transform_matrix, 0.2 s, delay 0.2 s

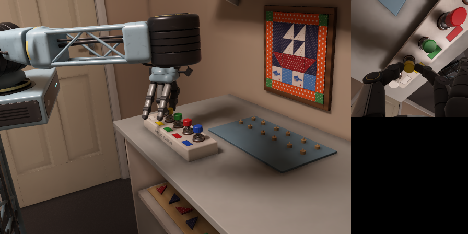R 544 225 98, 0 0 -100, -62 -79 0, 24, tips 0 -25 176, 30 121 160, 0 21 178, -30 120 162. Base. Camera 351 -1066 541, 15 93 -35, 98 -19 -8
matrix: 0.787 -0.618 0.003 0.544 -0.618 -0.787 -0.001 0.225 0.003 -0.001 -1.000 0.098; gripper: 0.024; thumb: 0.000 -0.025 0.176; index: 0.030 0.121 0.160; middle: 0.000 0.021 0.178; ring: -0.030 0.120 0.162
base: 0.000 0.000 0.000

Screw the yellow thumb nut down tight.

matrix: 0.244 -0.970 0.001 0.544 -0.970 -0.244 -0.003 0.225 0.003 0.000 -1.000 0.099; gripper: 0.008; thumb: 0.000 -0.006 0.168; index: 0.030 0.109 0.169; middle: 0.000 -0.006 0.166; ring: -0.030 0.107 0.171
